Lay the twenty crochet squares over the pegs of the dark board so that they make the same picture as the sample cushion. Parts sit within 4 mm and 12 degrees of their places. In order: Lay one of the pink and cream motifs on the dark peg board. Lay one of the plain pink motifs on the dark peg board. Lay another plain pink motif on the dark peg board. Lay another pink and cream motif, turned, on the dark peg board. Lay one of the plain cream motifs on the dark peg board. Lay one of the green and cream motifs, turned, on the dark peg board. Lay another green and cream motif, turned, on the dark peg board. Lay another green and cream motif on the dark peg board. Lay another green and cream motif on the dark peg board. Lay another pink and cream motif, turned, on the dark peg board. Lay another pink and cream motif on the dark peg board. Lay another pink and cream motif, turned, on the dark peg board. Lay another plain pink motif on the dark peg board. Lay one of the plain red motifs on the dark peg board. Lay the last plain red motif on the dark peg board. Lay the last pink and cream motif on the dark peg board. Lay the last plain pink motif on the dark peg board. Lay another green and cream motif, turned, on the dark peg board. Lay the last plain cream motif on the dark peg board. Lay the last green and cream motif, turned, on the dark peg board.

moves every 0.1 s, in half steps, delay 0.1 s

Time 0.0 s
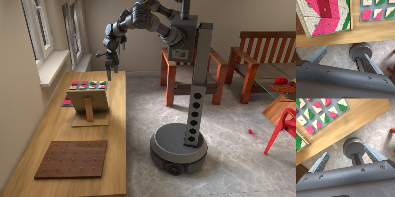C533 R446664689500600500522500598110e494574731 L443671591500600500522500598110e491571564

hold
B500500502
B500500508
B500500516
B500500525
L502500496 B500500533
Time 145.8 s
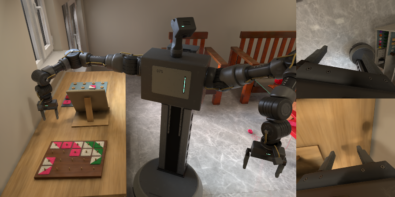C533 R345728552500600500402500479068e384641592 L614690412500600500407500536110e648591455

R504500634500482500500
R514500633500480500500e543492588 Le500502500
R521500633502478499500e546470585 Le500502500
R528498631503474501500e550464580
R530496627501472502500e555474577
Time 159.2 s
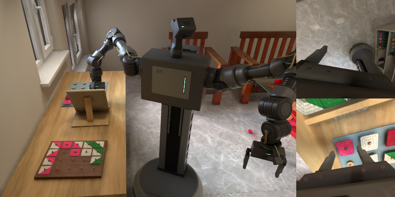C533 R407735626500600500400500493068e442623653 L614690411500600500407500536110e648591456

R497526499500498500500e483506496
R497520499e481502493
R500512500e483494492
R500508500501500502472e486492492
Re492494495
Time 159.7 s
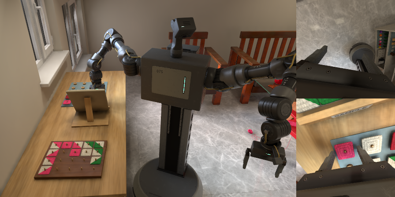C533 R406740626500600500400500491068e438623652 L614690412500600500407500536110e648591456

R501502502500500500500
hold
R500498500
R500488500
R497474499e494466490
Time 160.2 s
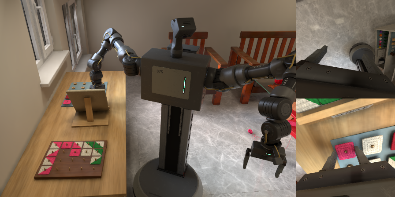C533 R407740626500600500400500491055e437623651 L614690412500600500407500536110e648591456

R487462498e483448480
R471458495e475452475
R444460490
R421466486
R396476480
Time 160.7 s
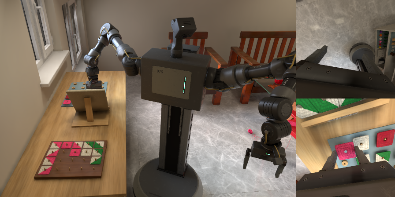C533 R399730625500600500400500491055e433613647 L614690411500600500407500536110e648591456

R380484471
R373492459
R374496449501502502500
R380500436
R388500426e422538435
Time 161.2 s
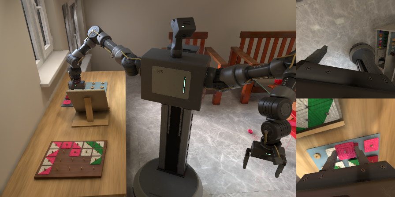C533 R369727615500600500400500492055e414615635 L614690411500600500407500536110e648591456

R400500411e428542434
R414500400500502500500e432544429
R434500386e439544429
R451500375
R471500370
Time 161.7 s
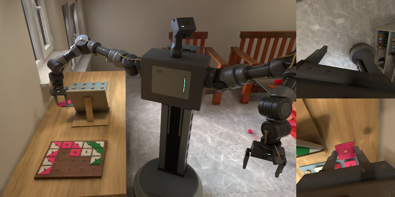C533 R348727590501600500400501493055e396626617 L614690412500600500407500536110e648591456

R489500368
R504500366
R515500366
R524500365
R529500369500502500500
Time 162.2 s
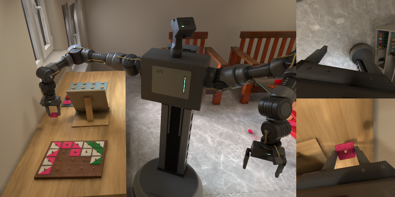C533 R347727557500600500400500493055e387637600 L614690412500600500407500536110e648591455

R533500368
R535502370
R538502372e482522407
R539500374e486504402
R541496373e491494399
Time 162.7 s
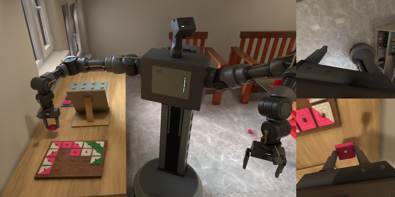C533 R356728525500600500400500494055e382647579 L614690411500600500407500536110e648591455

R547498374e496494392
R548502373500502500500e502484386
R549502375e507472383
R548500373e516466379
R549498375e527460377
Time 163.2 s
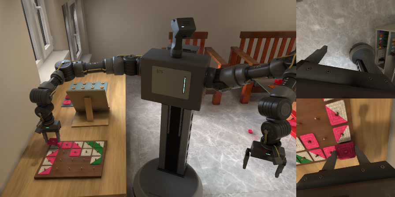C533 R368728493500600500400500495055e381643552 L614691412500600500407500536110e648591456

R550502377e536470376
R553508380498502501500e545490383
R549514389e548508392 Le500500500
R542520405
R531522429500500500500
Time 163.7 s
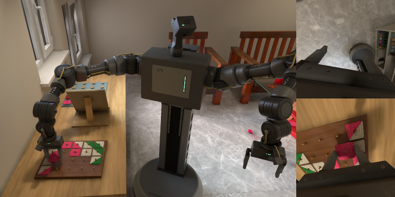C533 R381730463500600500400500496055e391638522 L614691411500600500407500536110e648590455

R521514451
R510510478
R503504493
hold
hold
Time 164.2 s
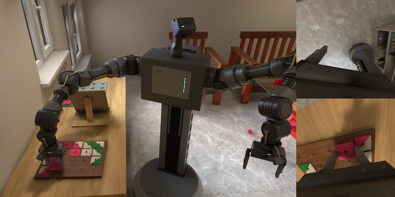C533 R385732455500600500400500496055e399642510 L614690411500600500407500536110e648591456

hold
R501506497
R501512497
R499518498
R498518501
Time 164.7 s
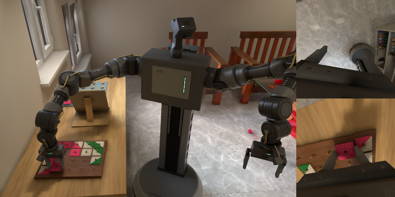C533 R385734454500600500400500496055e399643510 L614690411500600500407500536110e648591456

R500518500
R502516499
R502512499
R500508500500500500510
R500504500500500500509
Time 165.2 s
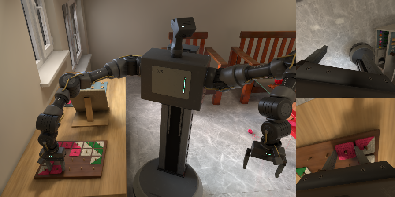C533 R385738454500600500400500496055e400645509 L614690411500600500407500536110e648591456

hold
hold
R500496500500500500504
R500486500
R499472503
